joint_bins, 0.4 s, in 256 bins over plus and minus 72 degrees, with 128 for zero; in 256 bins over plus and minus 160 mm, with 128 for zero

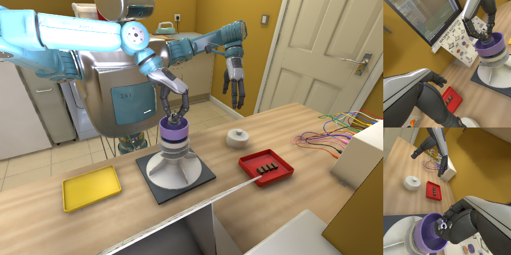R joints 136 26 -103 108 92 -58 46, 501 -10 1040, 2 -4 -100, 77 64 -1, 10, tips 14 32 124, 23 58 125, 7 56 125. L joints 143 61 -112 119 93 -62 34, 505 224 1037, 0 0 -100, -91 42 0, 96, tips 15 13 123, 21 -106 124, 4 -106 125. Torso joints 207. Base. Camera 932 -271 1328, -66 51 -56, 58 81 4

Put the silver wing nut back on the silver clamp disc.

128 128 128 128 128 128 128 0 127 122 129 129 130 128 128 131 130 126 130 127 129 126 129 127 255 128 128 128 128 128 128 128 128 128 128 128 128 128
